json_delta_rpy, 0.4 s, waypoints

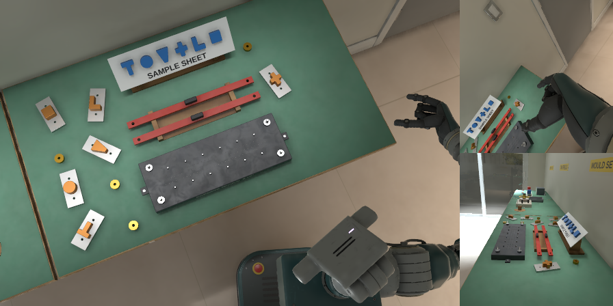R 454 -244 305, 41 83 -39, 76 -54 -36, 62, tips 15 -6 124, 15 98 125, 6 44 75, -10 40 66, -21 39 60. Base. Camera 39 228 1485, 27 -2 -96, -7 -100 0

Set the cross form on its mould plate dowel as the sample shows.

{"arm": {"position": {"x": 58.6, "y": 67.8, "z": -49.6}, "rotation": {"roll": -6.3, "pitch": -2.1, "yaw": 17.8}, "grip": 0.46, "thumb": {"thumb_x": 0.1, "thumb_y": 13.7, "thumb_z": 0.2}, "index": {"index_x": 0.0, "index_y": -12.1, "index_z": 0.3}, "middle": {"middle_x": 0.0, "middle_y": 0.0, "middle_z": -0.1}, "ring": {"ring_x": 0.0, "ring_y": 0.1, "ring_z": -0.3}, "little": {"little_x": 0.2, "little_y": 0.0, "little_z": -0.1}}}
